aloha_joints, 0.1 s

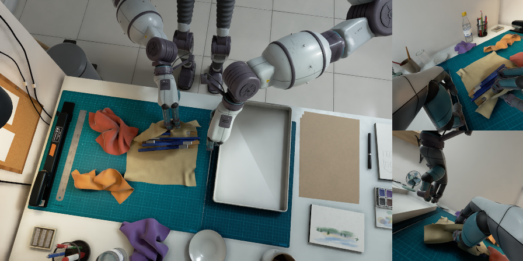R joints 13 23 -34 113 -31 -36 58, 610 -32 61, 57 20 -80, 80 7 59, 0, tips 22 50 151, 30 69 153, 6 70 153. L joints 59 44 -66 110 34 -69 67, 634 98 89, -13 -16 -98, -99 1 14, 13, tips 24 -35 133, 26 -81 135, 9 -54 93. Torso joints 530. Base. Camera 924 78 1038, -29 -3 -96, -14 99 1
[1.022, 0.767, -1.153, 1.927, 0.596, -1.205, 1.161, 0.11, 0.024, -0.035, 0.133, 0.026, -0.081, 0.135, 0.009, -0.054, 0.093, 0.230, 0.400, -0.600, 1.977, -0.536, -0.628, 1.008, 0.00, 0.022, 0.050, 0.151, 0.030, 0.069, 0.153, 0.006, 0.070, 0.153, 0.530, 0.000, 0.000, 0.000]

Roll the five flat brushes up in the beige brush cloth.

[1.041, 0.802, -1.148, 1.906, 0.670, -1.133, 1.047, 0.10, 0.024, -0.035, 0.133, 0.026, -0.081, 0.135, 0.009, -0.054, 0.093, 0.282, 0.405, -0.624, 1.980, -0.467, -0.715, 0.972, 0.00, 0.023, 0.056, 0.149, 0.030, 0.064, 0.152, 0.006, 0.068, 0.153, 0.530, 0.000, 0.000, 0.000]
